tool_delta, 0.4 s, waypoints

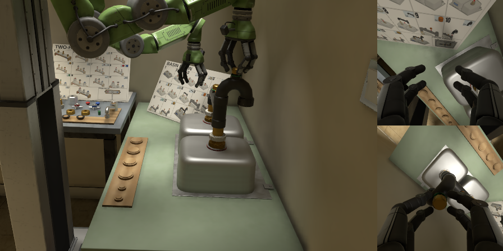R 165 228 1045, 0 100 0, -72 0 69, 29, tips 18 -22 147, 18 22 146, -18 22 147, -18 -22 147. L 35 394 1458, 0 100 0, 84 0 -55, 58, tips 19 37 146, 18 -37 146, -18 -37 147, -18 37 147. Base. Camera 637, 2 38 92, 100 -5 0

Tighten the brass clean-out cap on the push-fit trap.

R500500501500500392501t500499500i500501500m500500500r500499500 L499500500500499500499t500500500i500500500m500499500r500500500 B500500500
